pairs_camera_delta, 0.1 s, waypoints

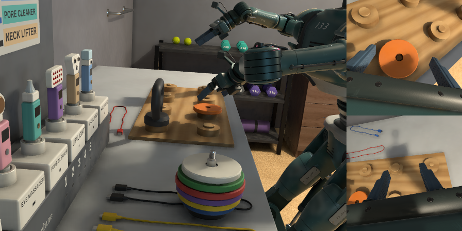R 105 -299 1584, -83 55 12, -7 -31 95, 60. L 141 -73 1375, -50 46 74, 77 -16 62, 110. Base. Camera 434, 6 -95 -30

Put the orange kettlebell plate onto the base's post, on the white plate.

R: position x=-1 y=+0 z=-1 | L: position x=-8 y=+13 z=+8 | base forward=+0 left=+0 turn_left=+0.0
